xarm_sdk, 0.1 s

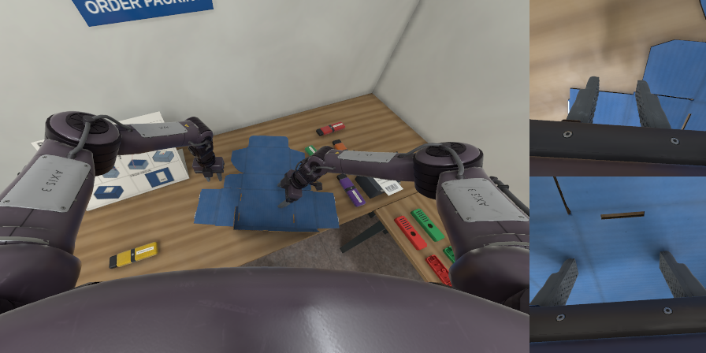R 500 -68 18, 1 43 -90, -100 2 0, 90. L 566 218 47, 0 0 -100, 3 -100 0, 40. Base. Head 0 57. Camera 125 0 756, 54 0 -84, 0 -100 0
right.set_servo_cartesian([500.4, -68.3, 17.8, -179.9, 25.4, -90.9])
right.set_gripper_position(692)
left.set_servo_cartesian([566.0, 217.6, 46.5, 179.8, 0.1, 1.8])
left.set_gripper_position(306)
base.move(0.0, 0.0, 0.0)
head.move(0.1, 57.4)

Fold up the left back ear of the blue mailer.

right.set_servo_cartesian([496.5, -68.1, 9.2, -180.0, 25.1, -90.7])
right.set_gripper_position(695)
left.set_servo_cartesian([574.4, 218.8, 25.2, 179.8, 0.2, -1.4])
base.move(-0.1, -0.1, 0.0)
